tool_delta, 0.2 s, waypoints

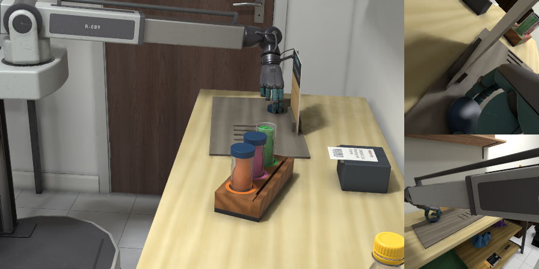R 256 642 1843, 3 100 0, 0 0 -100, 49, tips 15 12 123, 24 76 123, 6 76 123, -8 28 68, -16 31 58. Base. Camera 668, 1 38 93, 100 -2 0

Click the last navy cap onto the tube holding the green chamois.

R500501480500500500485t501518497i499491499m500489498r500500495l500500499 B500500500
